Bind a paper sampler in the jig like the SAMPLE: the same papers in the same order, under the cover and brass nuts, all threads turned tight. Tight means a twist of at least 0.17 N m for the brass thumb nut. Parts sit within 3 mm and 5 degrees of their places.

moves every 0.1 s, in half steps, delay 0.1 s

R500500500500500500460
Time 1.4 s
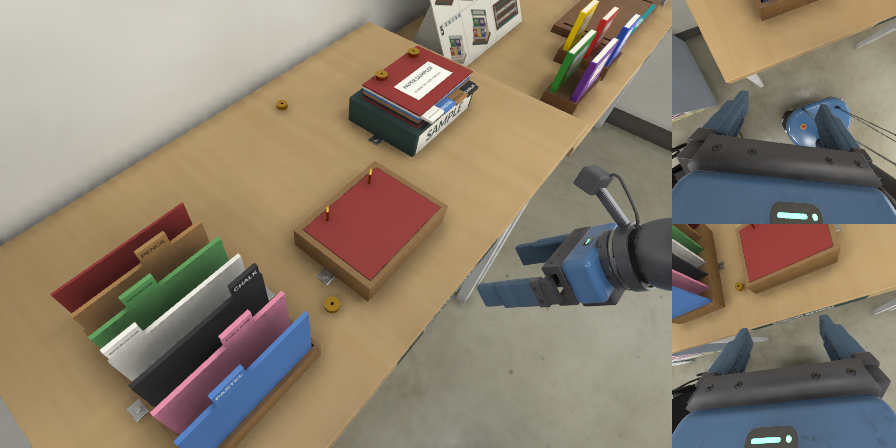C554 R555623316447579531570520569094e650589250 L488624227492591541596496529094e568590183

R500500500496504501460 L492478500494500516500
R499500502489512503460 L480446504487502539500
R497500505480526508500 L475418506485502555500
R495502506466540512460 L475400506487502560500
R495502504458548515460 L481406506491504553500
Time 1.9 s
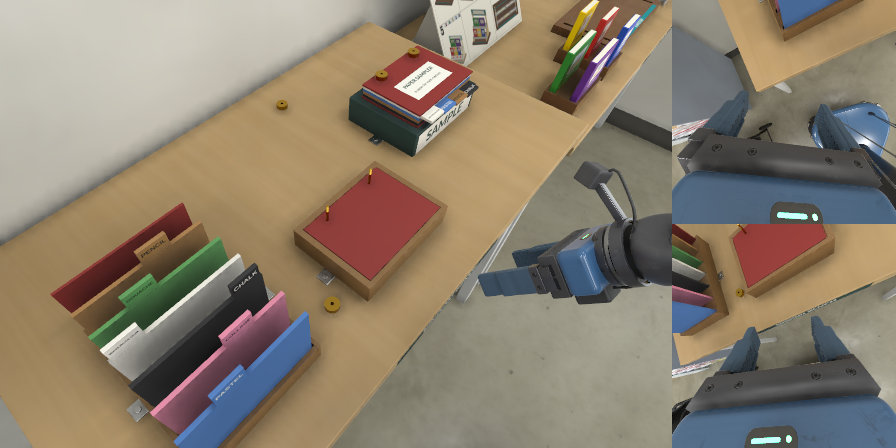C554 R554624317447580529578531555066e648589251 L484611227464587534592528527094e573589180

R493500506457552515465 L489426503493502538500
R492500507455554516500 L492454500496500522500
R492500507454554514500
R492498509455554511500 L500498500501500502500
R494498508455554511500
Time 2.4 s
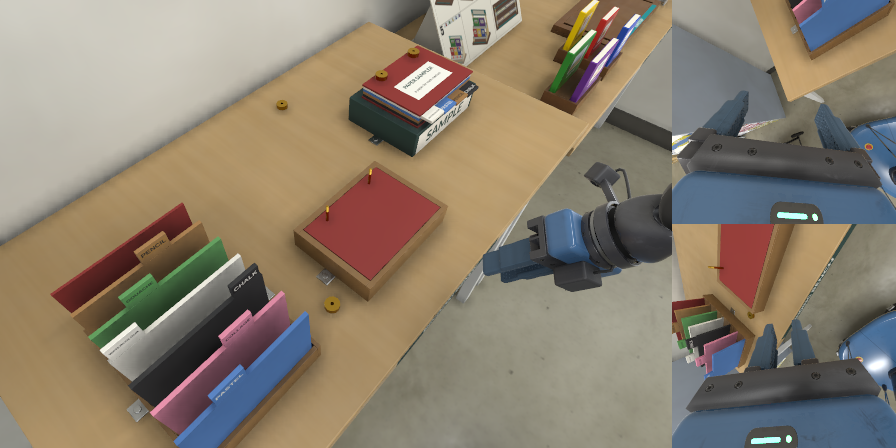C554 R553624318448583521584554493024e643590254 L481597228444577531583551524094e577588175

R494496508455556511500
R494496508455556509500 L500500500
R494494508455554509500
R493494506453554510500
R492494509455556509500
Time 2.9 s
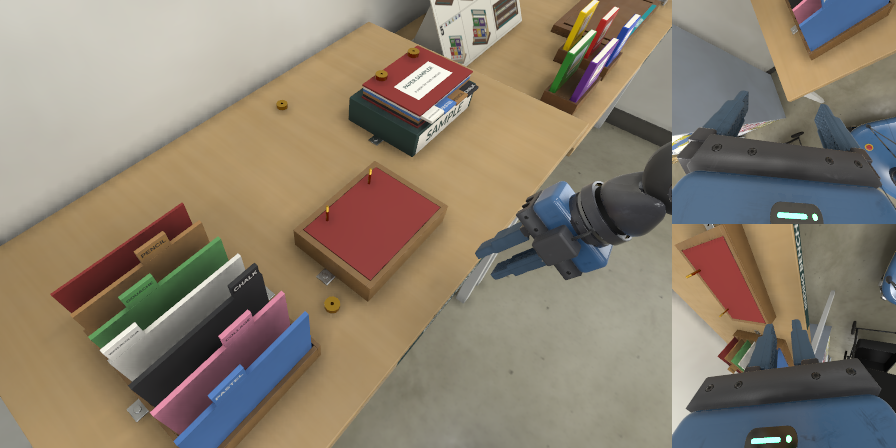C554 R551623321448585512558545432024e637591259 L482597228443576531582551524094e577588175

R494494508454556507500
R494492508454554506500
R497492509453554504500
R497490511454556501500
R497488509454556501500
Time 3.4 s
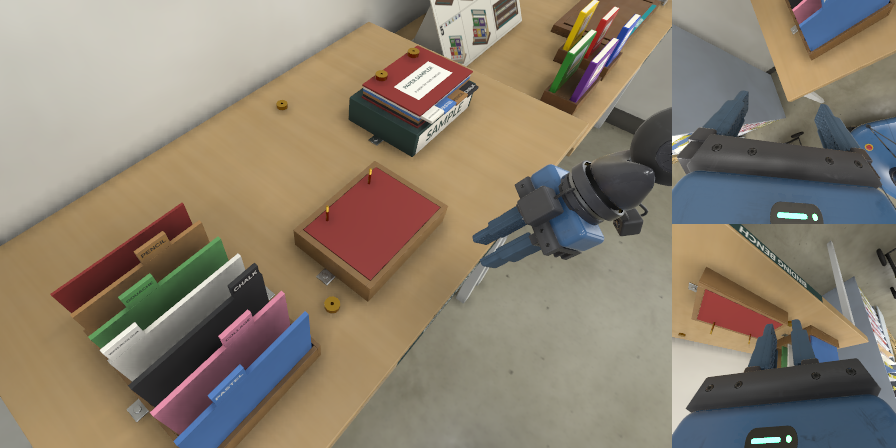C554 R549621323446584502509508401024e633591264 L482597228443576531582551524094e577588175

R497486509454554499500
R499486511451554498500
R499486511451554498500
R498486509453554497500
R497484509453554497500
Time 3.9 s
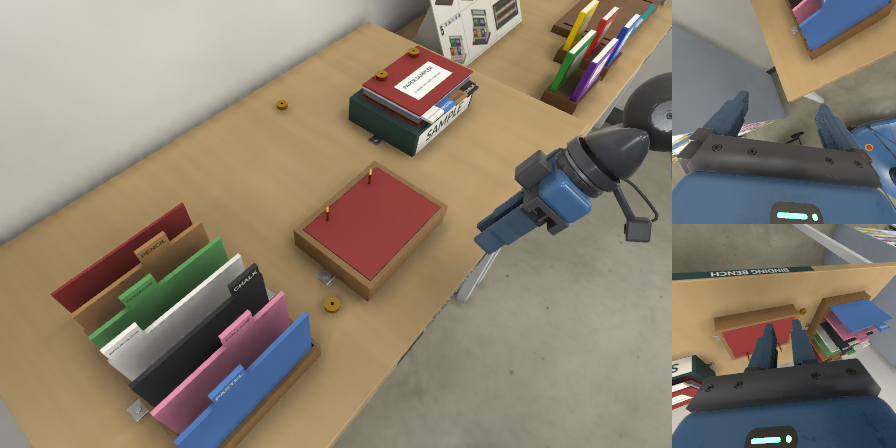C554 R549617326445583492459465416024e628590269 L481597228443576531582551524094e577588175

R497484511451554498500
R499482511451554496500
R501482510452552493500
R502482512452552492500
R502480512451552490500
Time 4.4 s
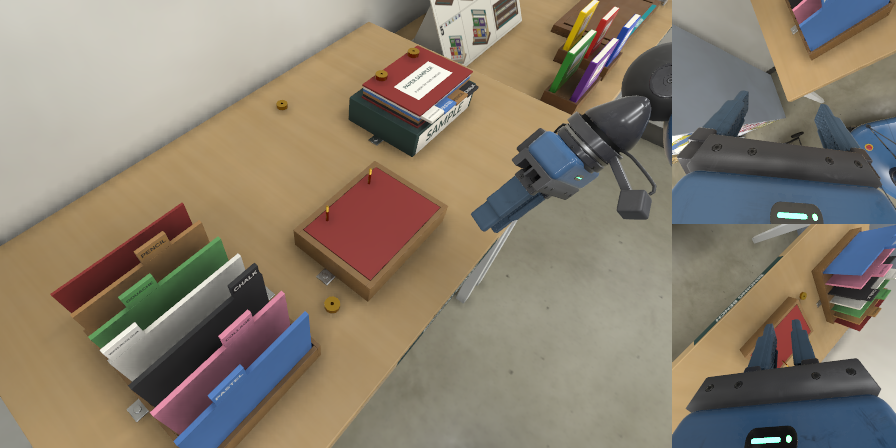C554 R548613329442580483426440470024e625589275 L482597228443576531582551524094e577588175

R504478513450552488500
R508478512450550486500
R508478512449550484500
R506476513449550484500
R506476513449548484500
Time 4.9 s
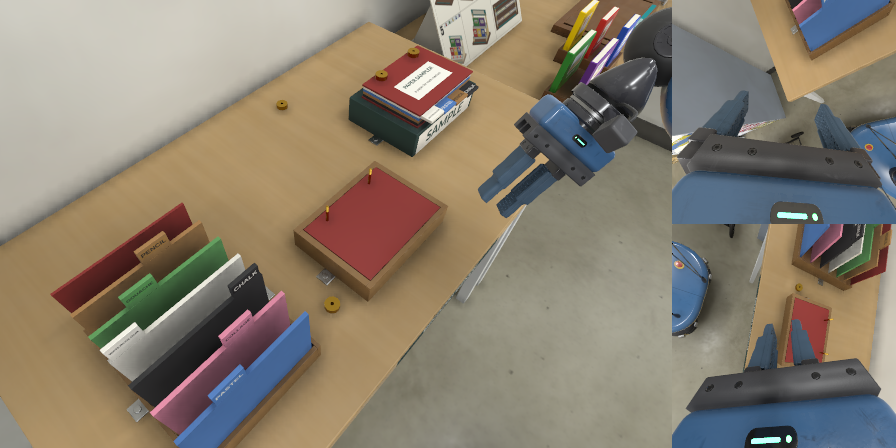C554 R550607333441577474420452537024e623587282 L482597228443576531582551524094e577588175

R508476512451548483500
R506476513451548483500
R506476513452548485500
R505480511461538489500
R502488508475526493500
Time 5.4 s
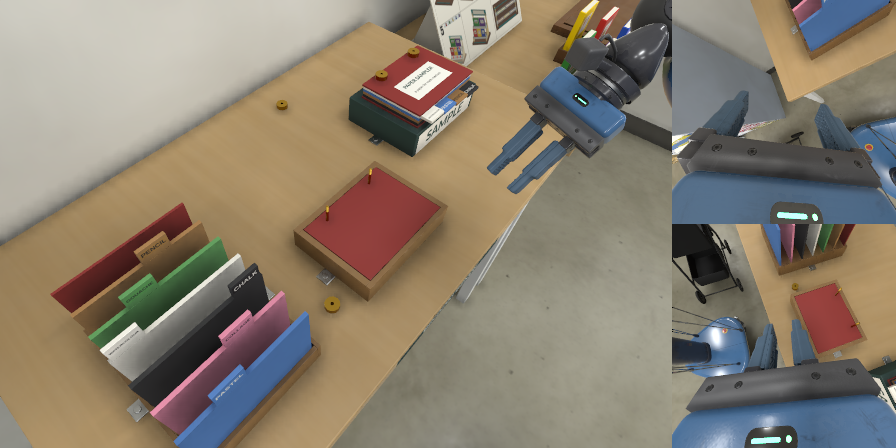C554 R552600336438571466444491583024e621586288 L482597228443576531582551524094e577588175

R501494504486514496500
hold
hold
hold
B502501504
B508503513
